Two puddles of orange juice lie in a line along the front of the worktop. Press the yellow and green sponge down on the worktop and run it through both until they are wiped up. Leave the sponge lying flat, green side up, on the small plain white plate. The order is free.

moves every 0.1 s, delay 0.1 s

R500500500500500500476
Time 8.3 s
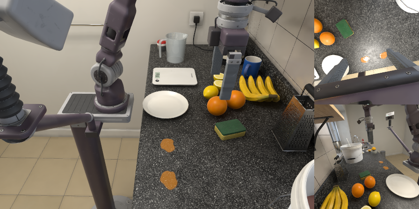C538 R538579367500600500498500400110e486514400

R502503502
R505508505500499500500
R510517511500497500500
R516526516500496500500
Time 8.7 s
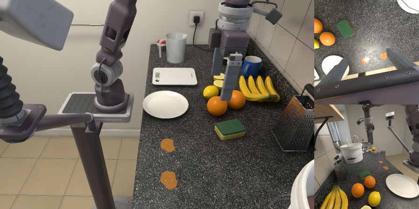C538 R540582369500600500499500400110e487515401

R521534521500494500500
R525540525500493499500
R526544528500491499500
R527545529500490499500
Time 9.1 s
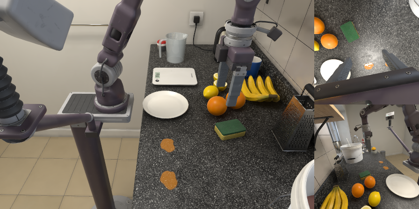C538 R549597378499600500508500400086e493518403

R527545528500489499500
R528545527500490499500
R525542525500491499500
R523538523500493499500
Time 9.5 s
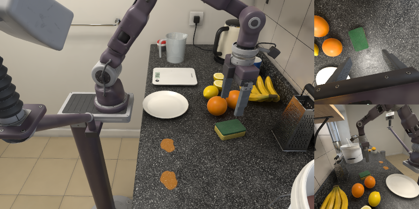C538 R559614388499600500521500402086e504524405

R518530518500495499500
R512521512
R507511507501498499500
hold
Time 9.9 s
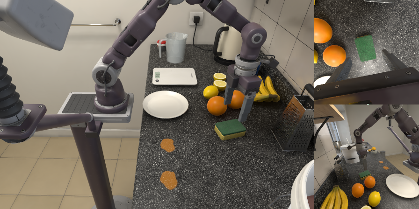C538 R564623393500600499525500403086e510528407

hold
hold
R500507500
R500516499
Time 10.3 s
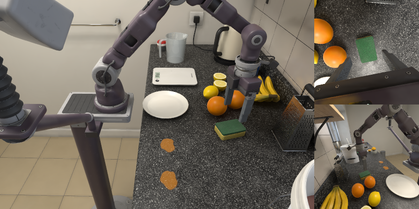C538 R565623394500600500527500404086e510528407

R499528499
R499536499
R499536500
R499532500
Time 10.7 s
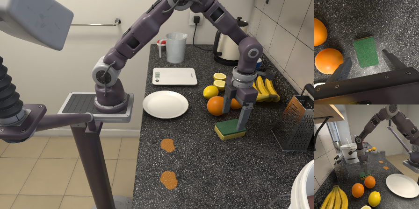C538 R565636394500600500527500404086e515533406

R500524500
R500517500
R500509500
hold
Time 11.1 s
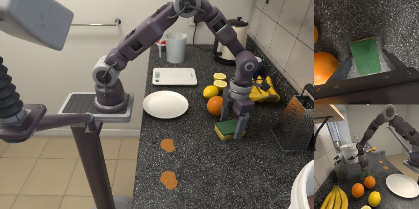C538 R564643394500600500526500404086e518536406

hold
R500500500
hold
R500500500500500500462
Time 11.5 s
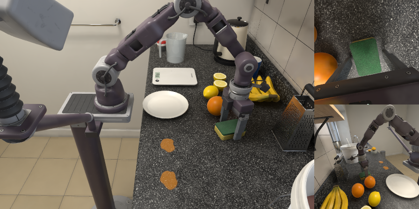C538 R564644394500600500526500404086e518536406

hold
hold
hold
hold
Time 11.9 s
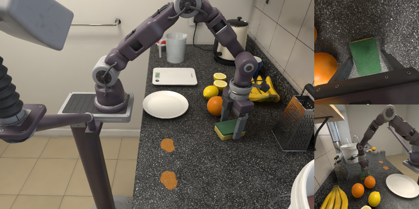C538 R564644394500600500526500404059e518536406

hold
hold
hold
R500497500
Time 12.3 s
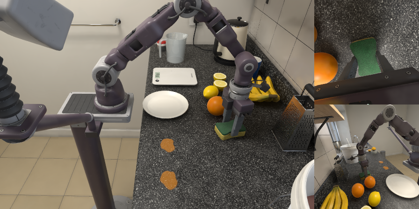C538 R564644394500600500526500404051e518536406

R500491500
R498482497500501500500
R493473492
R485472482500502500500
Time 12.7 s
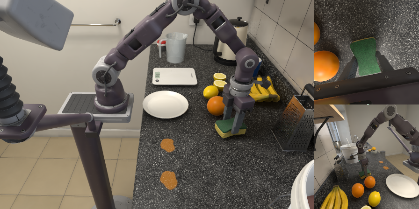C538 R564638392501600500526500403057e515533406

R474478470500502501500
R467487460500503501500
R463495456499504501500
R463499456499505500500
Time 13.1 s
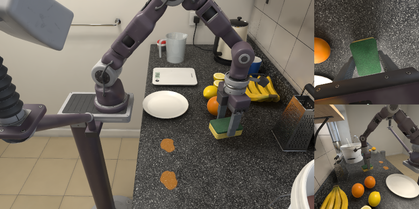C538 R554631381500600501523500403064e509528401

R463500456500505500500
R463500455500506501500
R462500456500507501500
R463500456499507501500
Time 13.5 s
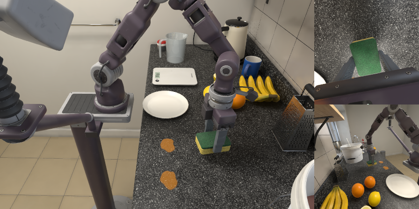C538 R540631364500600501516501401065e502524393

R463500456499507500500
R463500456499507500500
R462500455499507501500
R463501456500505501500
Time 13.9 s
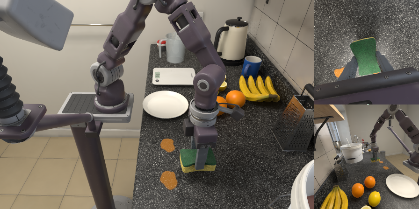C538 R525631347501600500506500400050e495523385

R463501456500505501500
R465506457499504500500
R468513461499503501500
R475520470499502501500
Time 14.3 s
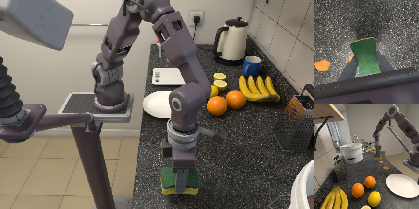C538 R509634329501600500500500400050e489526372

R484523481499502501500
R493522491
R498518497
R500512500500500500500
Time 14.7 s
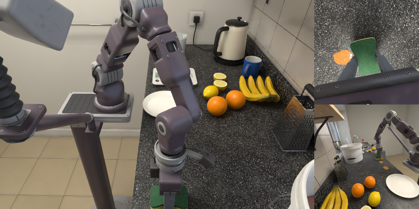C538 R505641324500600500498500400050e490530366

hold
R500501500
hold
hold
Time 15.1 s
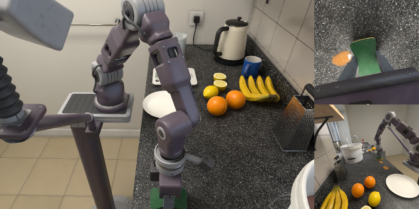C538 R505643324500600500498500400050e491532365

R501502503
R501505509
R501506517
R501503526
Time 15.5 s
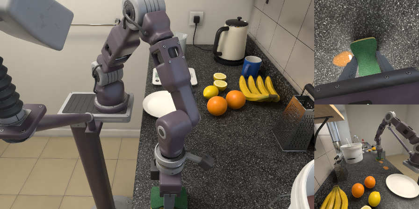C538 R505644326500600500498500400051e491531365

R502501533
R502501536
R501502536
R501502536
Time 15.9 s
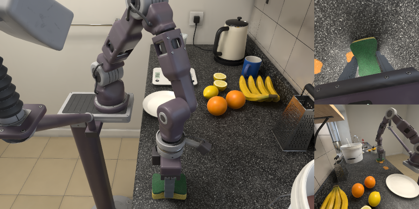C538 R506644337500600499498499400051e493528372

R500502537
R500502537
R500501537
R500502537501500500500
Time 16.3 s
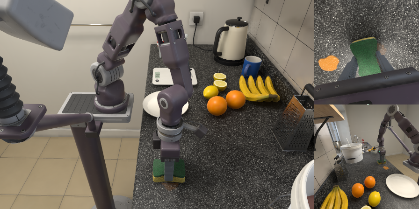C538 R506644352500600499498499400051e494524382

R500502537
R500502537
R500502537
R500502537
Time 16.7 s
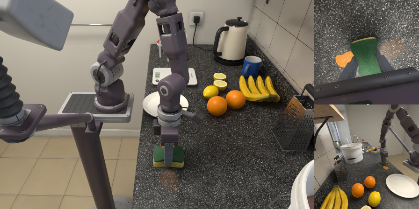C538 R507644364500600499498499400051e495522388

R500501537
R500501537
R500502537
R500502537
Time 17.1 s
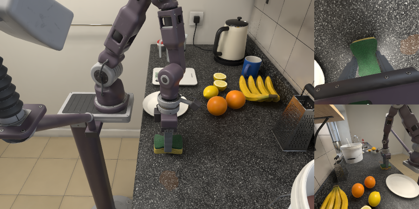C538 R507644378500600499498499400051e496520398

R500501536
R500501535
R500501531
R500502525
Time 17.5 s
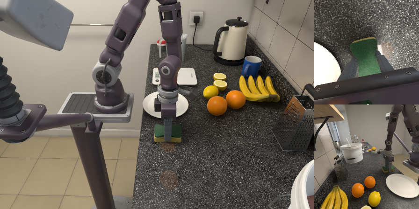C538 R507645392500600499498499400051e497519409

R500501516
hold
R500501503
hold
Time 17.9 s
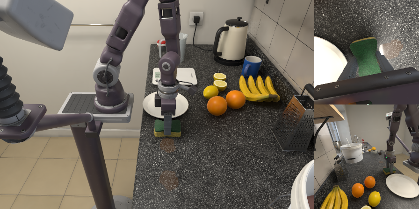C538 R507645396500600499498499400051e496519412

hold
R500495501
R500488501
R500477502
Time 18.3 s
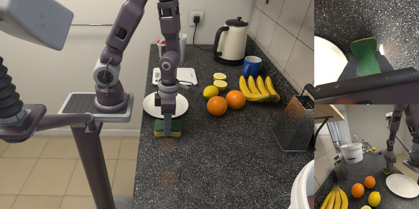C538 R507643396500600499498499400050e494517413

R500469505
R499469520
R498475536
R497485548
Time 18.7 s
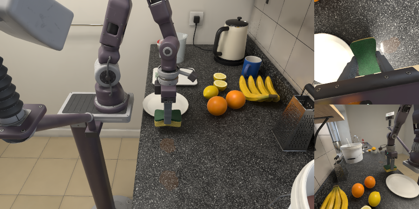C538 R507632401500600500498500400050e482512416

R497494553501500500500
R497501556
R497504556
R497512549
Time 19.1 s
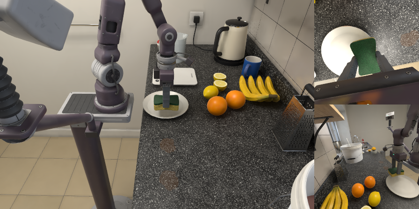C538 R506631423500600499498499400050e473511425

R497520538
R498524523
R499522511
R500518503
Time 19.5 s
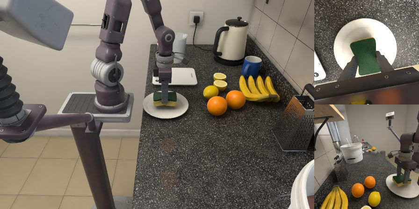C538 R506639434500600499498499400050e480515435

R500513501
R500507500
hold
hold
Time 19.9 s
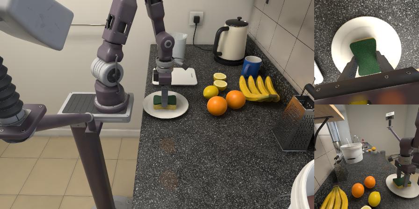C538 R506642434500600500498500400051e484517436

R500501501500500500540
hold
hold
hold
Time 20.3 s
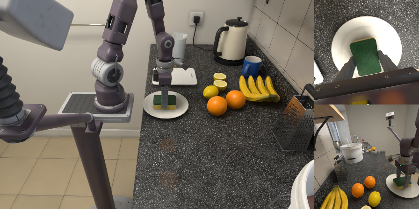C538 R506642434500600500498500400073e484517437

hold
hold
R500499500
R500493500
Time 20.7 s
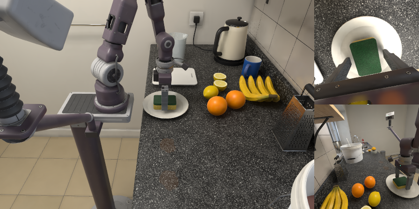C538 R506642434500600500498500400091e485517437

R500486500
R500475500
R499465500
R497455499
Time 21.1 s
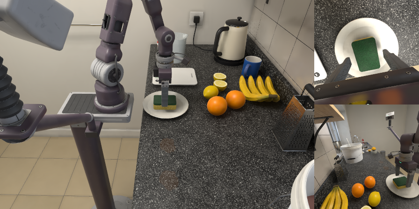C538 R506635434500600500498500400091e479514434

R494449497
R491451495
R490459495
R492470496e476499473
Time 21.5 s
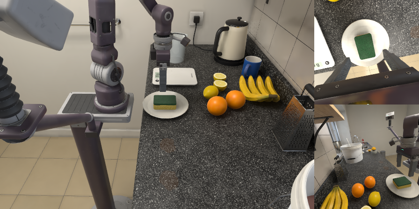C538 R503615433500600500498500400091e459508413

R494480497
R496490498
hold
hold
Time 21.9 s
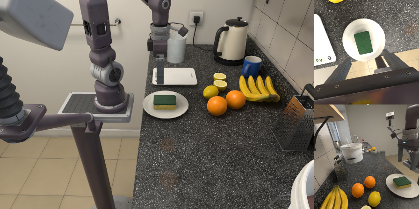C538 R501610432500600500498500400091e454508409

hold
hold
hold
hold
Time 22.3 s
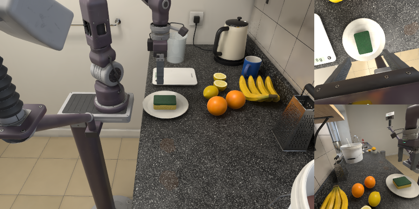C538 R501610432500600500498500400091e454508409

hold
hold
hold
hold
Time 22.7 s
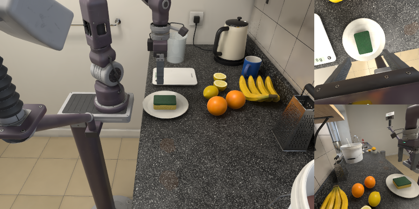C538 R501610432500600500498500400091e454508409

hold
hold
hold
hold
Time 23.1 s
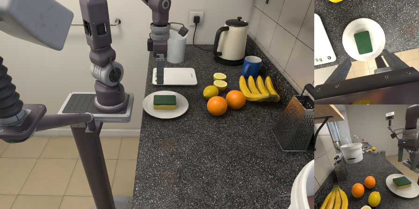C538 R501610432500600500498500400091e454508409

hold
hold
hold
hold
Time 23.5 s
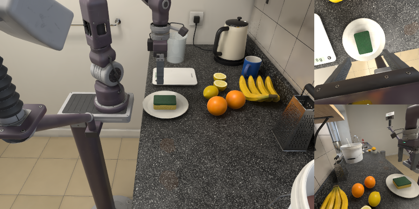C538 R501610432500600500498500400091e454508409

done
